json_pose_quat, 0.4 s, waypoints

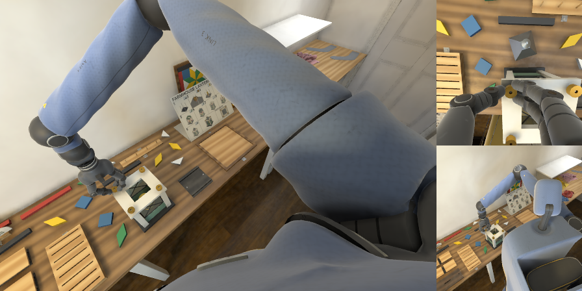R 620 228 206, 0 0 -100, 33 -94 0, 11, tips 0 -18 175, 15 13 177, -15 17 177. Base. Camera 129 -32 902, 58 -26 -77, -40 -91 0
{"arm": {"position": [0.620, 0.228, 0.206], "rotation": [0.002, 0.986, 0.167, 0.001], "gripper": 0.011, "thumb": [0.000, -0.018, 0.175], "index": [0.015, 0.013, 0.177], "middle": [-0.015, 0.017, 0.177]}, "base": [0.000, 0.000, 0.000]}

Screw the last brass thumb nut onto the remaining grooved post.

{"arm": {"position": [0.620, 0.227, 0.205], "rotation": [0.001, 0.995, -0.098, 0.000], "gripper": 0.000, "thumb": [0.000, 0.008, 0.162], "index": [0.015, -0.008, 0.167], "middle": [-0.015, -0.006, 0.168]}}
